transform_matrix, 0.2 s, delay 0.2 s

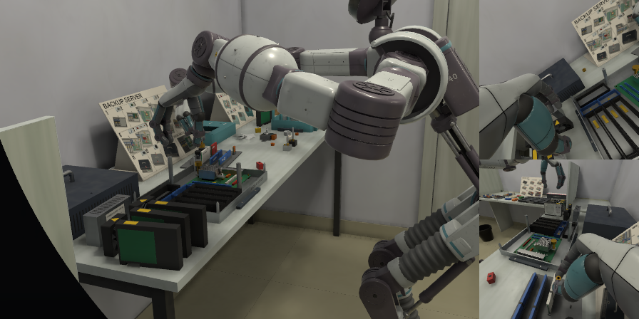R 797 -30 887, -49 -1 -87, -4 100 1, 0, tips 21 47 153, 24 72 154, 9 56 79. L 591 459 1016, 1 0 -100, -100 1 -1, 63, tips 22 -17 153, 30 -99 154, 6 -100 154. Base. Camera -33 1528 1325, 38 -88 -29, -92 -39 -4
right matrix: -0.871 -0.044 -0.490 0.797 -0.042 0.999 -0.015 -0.030 0.490 0.008 -0.872 0.887; gripper: 0.000; thumb: 0.021 0.047 0.153; index: 0.024 0.072 0.154; middle: 0.009 0.056 0.079
left matrix: -0.007 -1.000 0.005 0.591 -1.000 0.007 0.000 0.459 0.000 -0.005 -1.000 1.016; gripper: 0.063; thumb: 0.022 -0.017 0.153; index: 0.030 -0.099 0.154; middle: 0.006 -0.100 0.154
base: 0.000 0.000 0.000

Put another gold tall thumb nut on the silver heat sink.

right matrix: -0.869 -0.044 -0.493 0.791 -0.043 0.999 -0.013 -0.033 0.493 0.010 -0.870 0.900; thumb: 0.024 0.059 0.149; index: 0.026 0.059 0.150; middle: 0.009 0.055 0.080
left matrix: -0.007 -1.000 0.006 0.591 -1.000 0.007 0.001 0.459 -0.001 -0.006 -1.000 1.016; thumb: 0.021 -0.017 0.153; index: 0.031 -0.099 0.154
